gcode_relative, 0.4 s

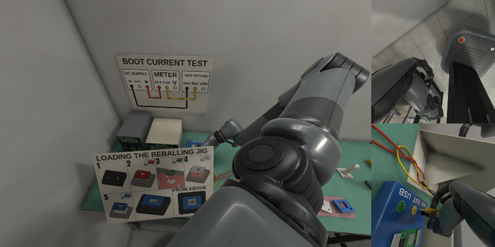R 363 -364 847, 65 23 -73, -28 96 6, 0, tips 17 34 108, 25 56 109, 6 45 65, -13 42 58. L 102 225 724, -66 -65 -39, 0 -52 85, 29, tips 17 -15 108, 27 -77 109, 6 -44 75, -13 -40 67. Base. Head -43 45. Camera 110 -56 1447, 52 -49 -70, -68 -73 0

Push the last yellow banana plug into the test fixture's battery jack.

T1 G91 G1 X3.4 Y-1.0 Z-5.3
T2 G91 G1 X0.0 Y0.0 Z0.0 A0.0 B0.0 C0.0 S29.0
